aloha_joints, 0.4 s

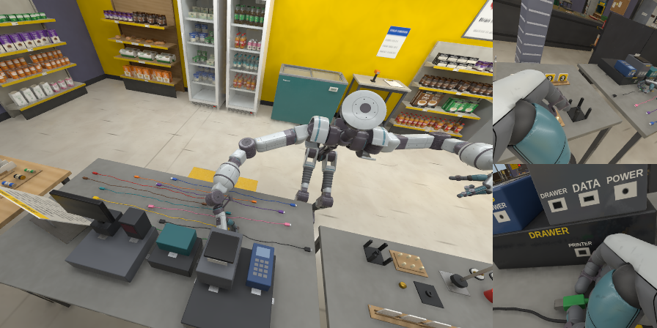R joints 90 67 -59 62 132 -51 -12, 834 -574 2, 5 72 -70, 100 -7 0, 10, tips 25 37 133, 26 79 135, 9 54 93. L joints 119 112 -67 106 149 -78 1, 437 527 344, -20 -74 -64, -97 25 2, 85, tips 21 14 152, 22 -129 153, 8 -54 93. Torso joints 291. Base. Camera 1333 -504 1013, -74 -9 -67, -20 98 9
[2.073, 1.950, -1.164, 1.855, 2.606, -1.354, 0.020, 0.72, 0.021, 0.014, 0.152, 0.022, -0.129, 0.153, 0.008, -0.054, 0.093, 1.576, 1.175, -1.035, 1.078, 2.312, -0.894, -0.201, 0.08, 0.025, 0.037, 0.133, 0.026, 0.079, 0.135, 0.009, 0.054, 0.093, 0.291, 0.000, 0.000, 0.000]

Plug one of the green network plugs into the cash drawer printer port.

[2.073, 1.949, -1.163, 1.855, 2.605, -1.354, 0.021, 0.72, 0.021, 0.013, 0.152, 0.022, -0.130, 0.153, 0.008, -0.055, 0.093, 1.572, 1.175, -1.034, 1.079, 2.312, -0.891, -0.204, 0.02, 0.024, 0.042, 0.133, 0.026, 0.072, 0.135, 0.009, 0.055, 0.093, 0.291, 0.000, 0.000, 0.000]
